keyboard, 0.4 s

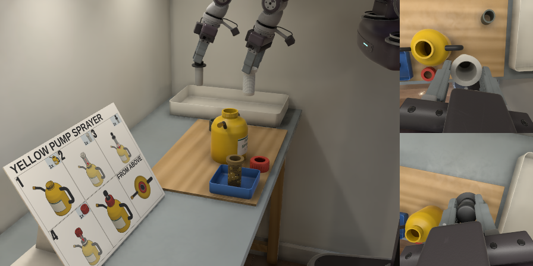R -7 396 1597, -36 93 -1, -5 0 100, 29. L 166 402 1491, -27 95 16, 51 -1 86, 50. Camera 694, 0 39 92, 100 0 0

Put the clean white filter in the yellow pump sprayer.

R> x12 L> a49 f9 s67 q10 x12
